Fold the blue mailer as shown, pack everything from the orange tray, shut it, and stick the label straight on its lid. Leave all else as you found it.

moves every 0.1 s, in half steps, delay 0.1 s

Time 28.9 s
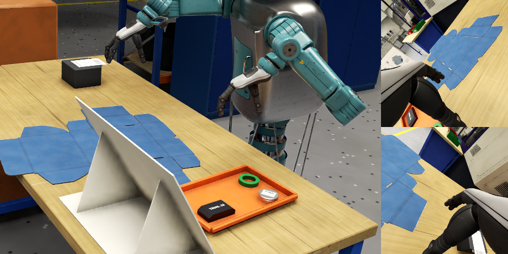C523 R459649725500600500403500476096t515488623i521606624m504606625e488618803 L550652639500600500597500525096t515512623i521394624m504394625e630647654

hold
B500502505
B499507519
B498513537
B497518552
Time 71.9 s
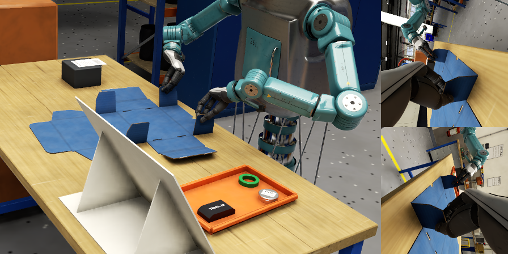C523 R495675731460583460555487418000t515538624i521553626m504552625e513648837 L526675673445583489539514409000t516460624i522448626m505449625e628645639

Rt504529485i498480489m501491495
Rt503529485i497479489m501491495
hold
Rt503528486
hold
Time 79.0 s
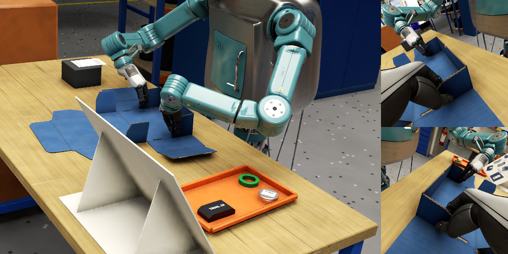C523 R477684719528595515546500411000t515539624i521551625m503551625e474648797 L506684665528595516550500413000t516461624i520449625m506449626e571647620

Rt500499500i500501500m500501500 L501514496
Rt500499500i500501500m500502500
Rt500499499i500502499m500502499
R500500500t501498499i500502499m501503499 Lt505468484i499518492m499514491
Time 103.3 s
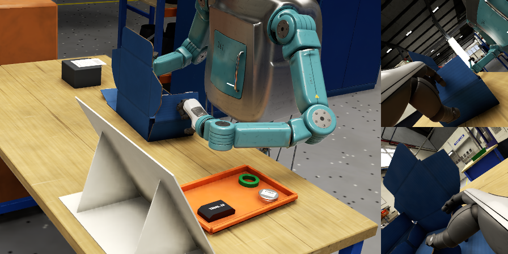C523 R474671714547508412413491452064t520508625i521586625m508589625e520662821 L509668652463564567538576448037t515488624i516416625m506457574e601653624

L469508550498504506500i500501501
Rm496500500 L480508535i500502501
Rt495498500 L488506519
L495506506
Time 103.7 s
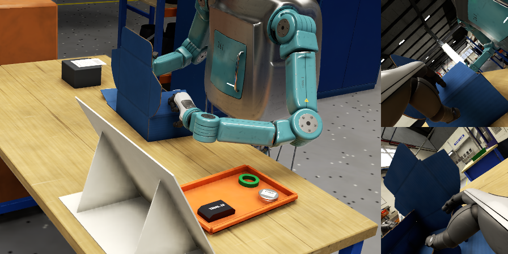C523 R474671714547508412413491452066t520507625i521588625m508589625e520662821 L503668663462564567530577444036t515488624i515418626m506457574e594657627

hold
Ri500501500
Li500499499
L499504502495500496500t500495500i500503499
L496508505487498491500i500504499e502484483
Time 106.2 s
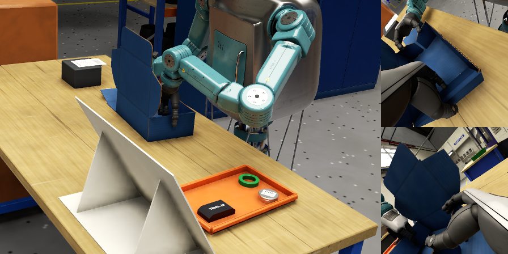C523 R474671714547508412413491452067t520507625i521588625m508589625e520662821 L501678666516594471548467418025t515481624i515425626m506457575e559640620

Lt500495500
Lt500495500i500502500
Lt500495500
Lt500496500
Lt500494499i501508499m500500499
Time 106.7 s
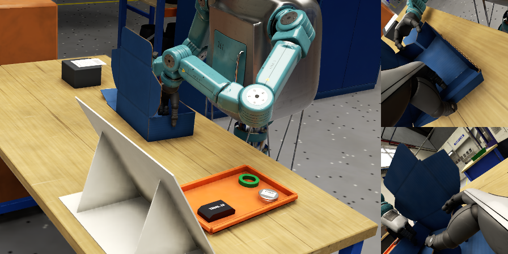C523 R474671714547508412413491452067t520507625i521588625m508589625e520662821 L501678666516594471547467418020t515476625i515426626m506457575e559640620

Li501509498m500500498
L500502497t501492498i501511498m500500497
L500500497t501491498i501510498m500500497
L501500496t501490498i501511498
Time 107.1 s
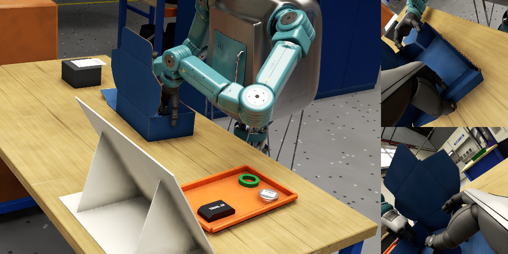C523 R474671714547508412413492452067t520507625i521588625m508589625e520662821 L501678666516595471547467418016t516474624i516429625m506457573e559640619

L501498496t500490498i501511498m500499498
L501498496t500490497i501512497m500499498
L501498496t501489497i501512497
L501496496507500504500t501489497i501513497m500500499
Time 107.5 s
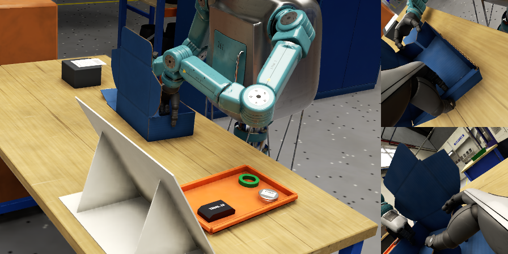C523 R474671714547508412413492452067t520507625i521588625m508589625e520662821 L501678665516595472547468418010t516470623i516433625m506456569e559640619

L502496494515500508500t501489497i502514496m500500499
L504496493524500513500t501488497i502515496m500500499
L504496493529502515500t501487496i502516495m500500499
L504494493531502516500t502487496i502517495m500500499
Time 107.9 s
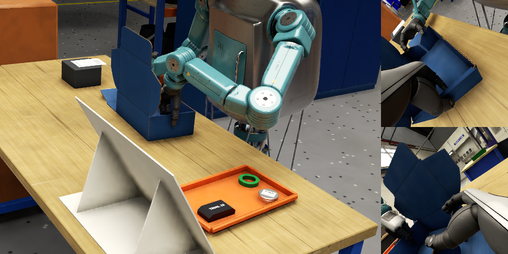C523 R474671714547508412413492452067t520507625i521588625m508589625e520662821 L502677665511598481549478416007t516467623i516434625m506456568e565641617

L502494491532500518500t501486496i502518495m500500499
L502496491532500518500t502486496i503519494
L504498490532500518500t502485495i503520493m500500499
L504498490532500518500t502484495i503522492
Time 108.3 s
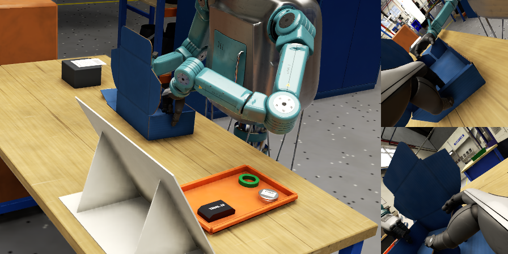C523 R474670715547508412413492452067t520507625i521588625m508589625e520662821 L502676664498600503549504413003t516464623i516435625m506456567e577642615

L505498491530500518500t502484494i503524491
L504498493521500513500t502483494i503525490m500500499
L500498494513498506500t502482493i503526489
Lt502481493i503527489
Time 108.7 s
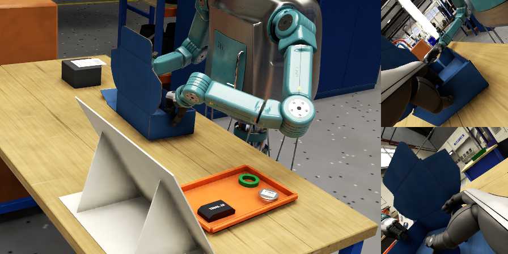C523 R474670714547508412413492452067t520507625i521588625m508589625e520662821 L503675663486596523547527416001t516462622i516437625m506456565e587644615

L500500497504500501500t502480492i504526488m500500499
Lt503479491i503526488
L500500500t503478490i503526487m500500499
hold
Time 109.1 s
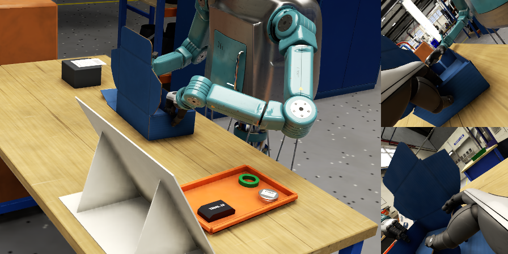C523 R474670714547508412413492452067t520507625i521588625m508589625e520662821 L503676663485596525547529417000t516462623i517440625m506455565e587644615

L500500500498500499500t502481492i503522490m500500499
L499500502493500496500t502486495i503515494m500501499
L499502504487500491500t501491497i499512495m500501499
L496504507478500486500t498493498i495509496
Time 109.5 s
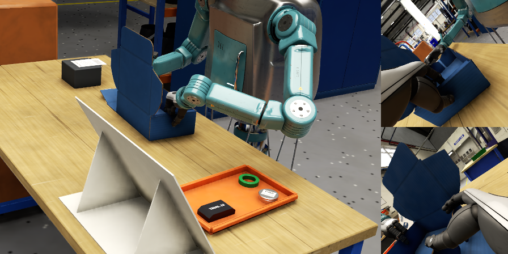C523 R474670714547508412413492452067t520506625i521588625m508589625e519662821 L503676663486596522548526416000t519462623i523441625m506454563e586644615

L493506508470500482500t498495498i498507497
L493506508469500481500t500496499i500505498
L493508505472500483500i500503499
L495510503481500488500t501496499i500502499
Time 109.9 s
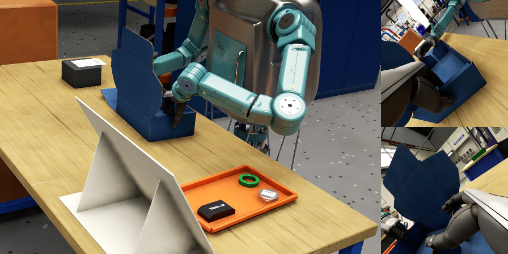C523 R474671714547508412413492452067t520507625i521588625m508589625e520662821 L503677664498600504550504413001t516465623i516442624m506455563e578642614

L496514502490500494500i500501500
L497518500t500496499
L498522499
L500526500t500496499i499500500
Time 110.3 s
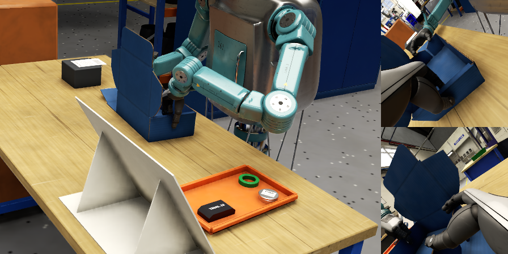C523 R474670714547508412413492452067t520507625i521589625m508590625e519662821 L502678664503600494550494413002t517465624i516442624m506455562e573642615

L501528498503500500500
L501528498t499495499i500501500m500501503
L501528496
Lm500501504
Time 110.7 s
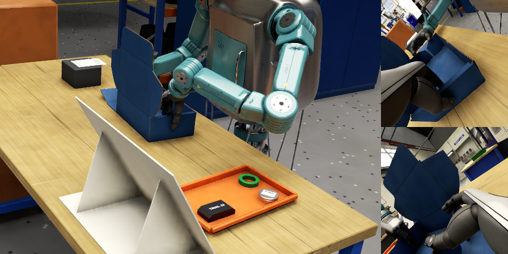C523 R474670715547508412413492452068t520507625i521589625m508590625e519662821 L502678664501600495550495413004t517467624i516442624m506455560e574642615

L503528497
hold
hold
L503530497
L503534497m500501505
L503536497
L504538495
hold
Lm500500506
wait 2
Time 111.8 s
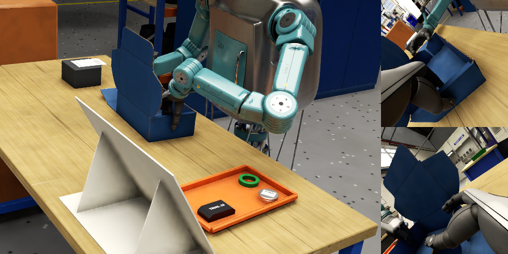C523 R474670715547508412413492452068t520507625i521589625m508590625e519662821 L502679664501600494550495413004t517468624i516443624m506455558e574643616

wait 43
L503532497t499494499i500499500m500501504
L501524498505500497500t499500499i500494500m500501508
L500514500507500498500t498508500i499487501m500501511
L499502502507500501500t499511500i499485501m500501511
L499494502507500501500t499511500i499489501m500500514
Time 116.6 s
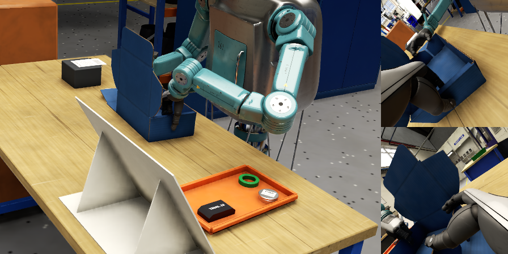C523 R474670714547508412413492452068t520507625i521589625m508590625e519662821 L501679665501600496549496413010t516471624i516437624m507456560e574643616

L500488503507500501500t500506500m499500512
L500486500m499499509
L500484500m500500503
L498476499m500500499
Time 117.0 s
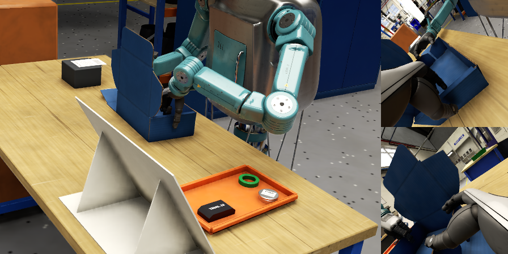C523 R474670714547508412413492452068t520506625i521589625m508590625e519662821 L501675665500600499549500413025t515481624i515425625m506456576e574642615

L498466499
L498450499
L495442503501498498500
R500504500 L469464526498488499500
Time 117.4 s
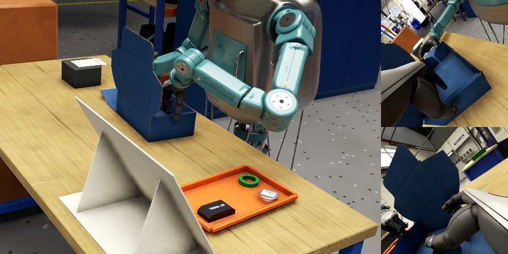C523 R474670714547508412413492452068t520506625i521589625m508590625e519662821 L502668665500600500550500413025t515481624i515425625m506456574e572640614

R500494500 L444498552497478497500
R497478503506498500500 L436524561497476497500
R494466510510494504500 L447540552497480497500
R485466532522486514500 L469564529498488499500
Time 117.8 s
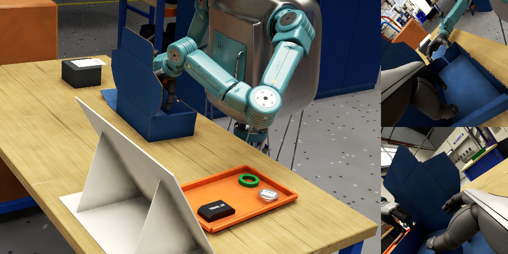C523 R474668715548509413413493452069t516505624i521589625m505589625e517660824 L493665673502600498560498420025t515481624i515425625m506457574e561641618

R474476554537478525500t500499500 L489584509
R466482566546474532500 L500580500
R467486564546474532500 L500562500
R474490554539478526500e441404531 L500544500499500502500
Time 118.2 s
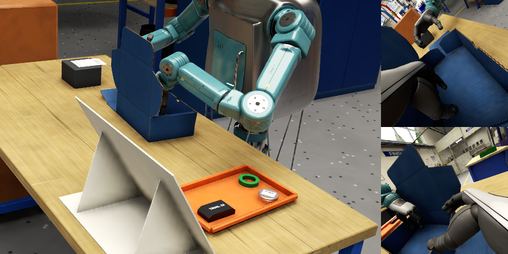C523 R470664725555537425421493439069t515505624i521589625m504589625e501643836 L489680677503600498564496423025t515481624i515425625m506457574e561647623

R483494538527484518500 L500534500
R491498519515492510500 L501524498
L500514500
L501514498
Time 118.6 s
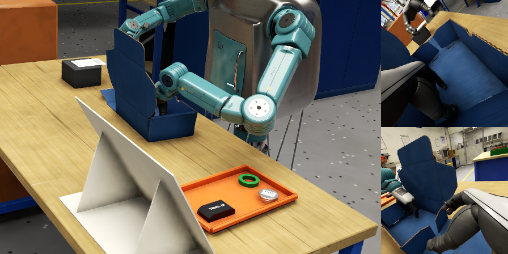C523 R466663734556559441430496429069t515504624i521589625m504589625e493628840 L488686677502600498564497423024t515481624i515427625m506457574e563649625

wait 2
Li500497501
Lt499500500
Li500496501
R498502499
hold
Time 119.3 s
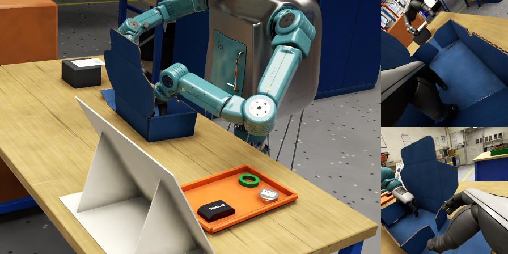C523 R466663734556559442430496429069t515504624i521589625m504589625e493628840 L488686677501600498564498423023t515480624i515428625m506457574e563649625

L504514498i499495501
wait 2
Ri500502500m500499500 Li499494501
Rt500496500i498506500m500487496
Rt500490500i496511500m500466482
Rt500486499i495513499m501460463 Li500493502
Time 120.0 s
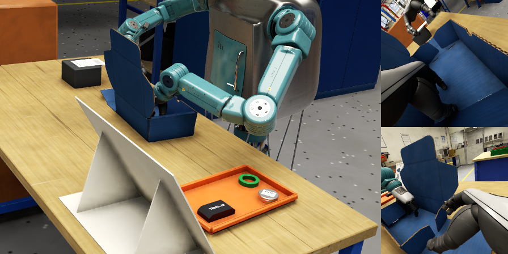C523 R466663734556559442430496429070t515503624i521591625m504585624e493628840 L488686677501600498564498423023t515480624i515427625m506457574e563649625

Rt500488498i496510498m502471460 Lt501501501
Rm501488473 Li500492501
Rm501497488 Lt501502501
Rm500499494 Lt500502500
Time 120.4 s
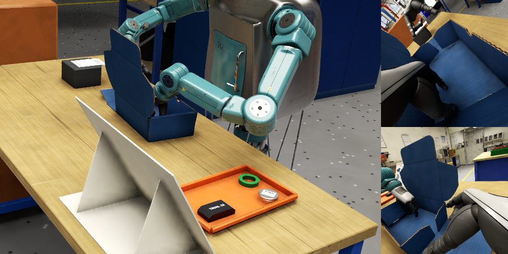C523 R466663734556559442430496429070t515489623i516604624m506544581e493628840 L488686677500600498564498423023t515480625i515427626m506457574e563649624

Rm500500496 Li499492501
R496500505503498500500t500511502i500493501 Li499491501
R492500512509494505500t500517502i500488501
R487500521516490512500t500516501i500489500
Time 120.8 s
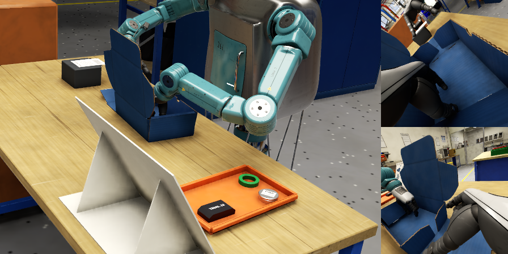C523 R466663734556559442430496428067t515490623i515601625m506543575e492628840 L488686677500600498564498423024t515480625i515427626m506457574e563649624

R482502532525486517500t500512500i500494499
R479502542533482521500t500505500i500493499 Lt500502499i499490500
R478502547536480523500t500506500i500496500
R476504548537480525500i500495500
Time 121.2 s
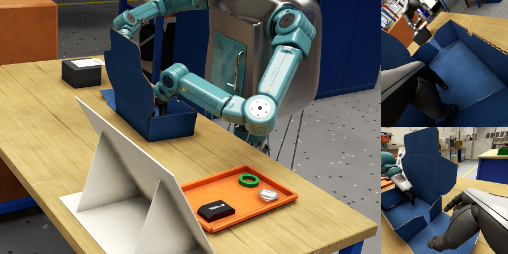C523 R462664741553574459438501422043t515508624i515588626m506543575e489620841 L488686677501600498564498423024t515480624i515427625m506457574e563649624

R478504547537480525500t500502500m500500499 Li499490501
R479506545536480523500t501511499i501487499m500500497
R479510545534480522500t500499500i500499500m500500499 Lt500501501i499494501
R481524542533482521500t500511499i500488499m500500499 Lt500496500i500502500m500500499
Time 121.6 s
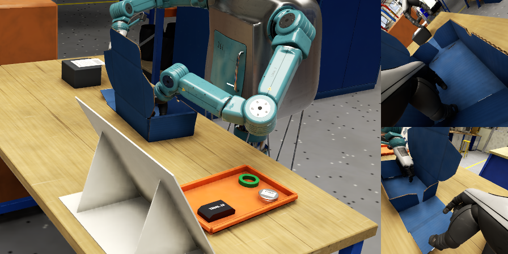C523 R458665752543589487448512415034t515513624i516581625m506543574e486615841 L488686677501600498564498423024t515481624i515426625m506457574e563649624

R483538538530482521500t500496500i499504500m500500501 Lt501491499i501508499m500500497
R486540531524486515500t500496500 Li501508499
R490532520516490512500 Lt500497500i501504500m500500497
R495520509510494506500 Lt499502500i500501500m500500497
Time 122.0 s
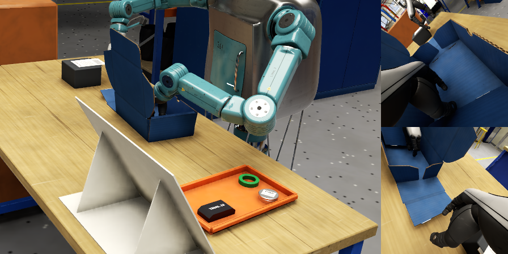C523 R454672761530595511456524413032t515515624i515579625m506543574e485616839 L488687678501600498564498423015t516474623i515430624m506457572e563649625

Lt499504501i500499501m500500497
R499502502 Lt500504501i500498501
Lt500504501
Li500497500m500500501
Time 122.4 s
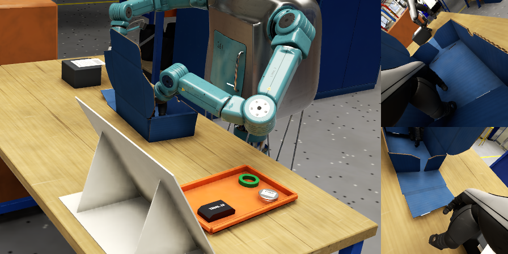C523 R453674763527595516458526413035t515512624i515581625m506543574e484618839 L488686678501600498564498423017t515475624i515430625m506457568e563649625

Lt500503500m500500502
Li500497501m500500503
hold
R500508497 Lt500503500m500500502
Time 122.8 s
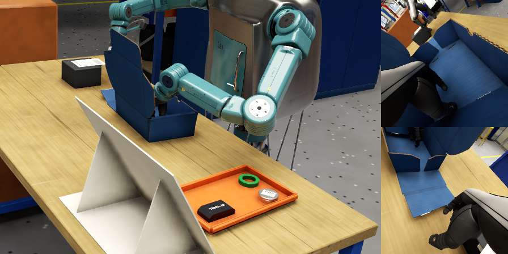C523 R453674763527595516458526413035t515512624i515581625m506543574e484618839 L488687678501600498564498423019t516477624i515429624m506457570e563649625

R500522497
R500538494
R499552492496500499500 Lm500500501
R503546487488498495500
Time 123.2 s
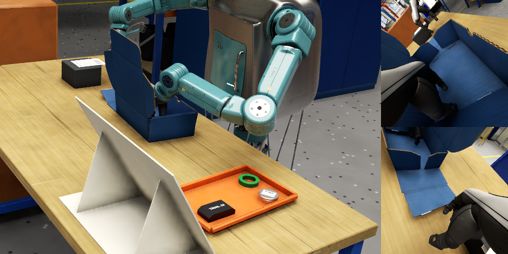C523 R453678762527595516458526413035t515512624i515581625m506543574e484620838 L488686677501600498564498423020t516478624i516430625m506457572e563649625

R507520483475498486500
R509492481463498478500
R508476485454498473500
R506472487449494474500i501504500
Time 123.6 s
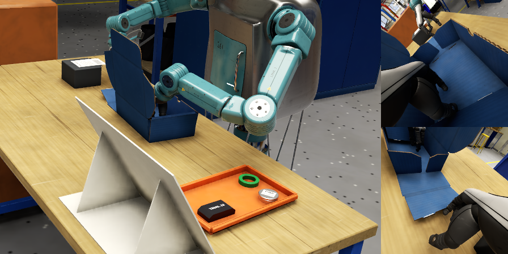C523 R454683759536593501461516409034t515512624i514579625m506543574e486623838 L488687677501600498564498423020t516479624i516432624m506457572e563649625

R505476486446488479500
R505480483445482487500i501505500
R507486480444478491500i501505501
R510488474445474499500
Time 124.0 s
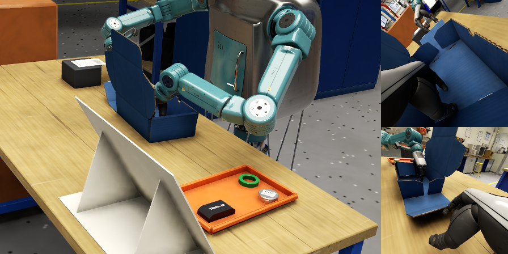C523 R456677755550582471468487406035t515512624i515580625m506543574e490629838 L488687677501600498564498423020t515479624i516432624m506457572e563649625

R511488467447474509500
R516486458449474519500
R521482449451476526500
R526478440453480533500
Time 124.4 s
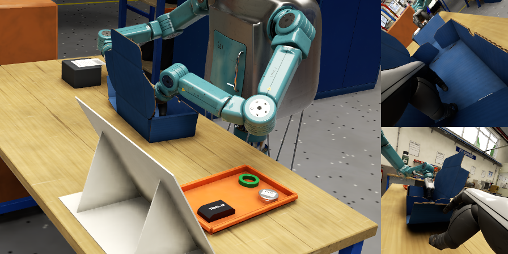C523 R458674748553570451486451414036t515512624i516583626m506543574e492644829 L488687677501600498564498423020t515479624i516432624m506457572e563649625

R531476431457484540500i500501499
R535476424463484542500i499501499
R534478418470480540500
R534486418478478531500e484524446
